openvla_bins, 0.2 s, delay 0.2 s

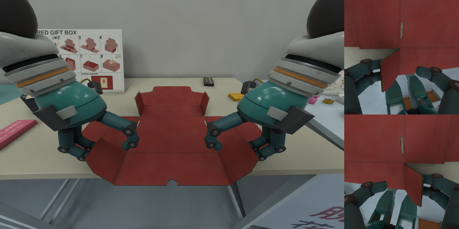R 120 78 240, -27 78 56, 96 22 16, 48, tips 0 -33 129, 12 32 131, -12 32 130. L -121 77 240, 28 79 55, 96 -23 -15, 48, tips 0 33 130, 12 -32 131, -12 -32 131. Base. Head 0 35. Camera 244, 0 -82 -57

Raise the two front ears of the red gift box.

111 131 127 128 110 124 96 128 128 128 128 128 128 128 128 128 145 128 131 128 118 112 96 128 128 128 128 128 128 128 128 128 128 128 128 128 128
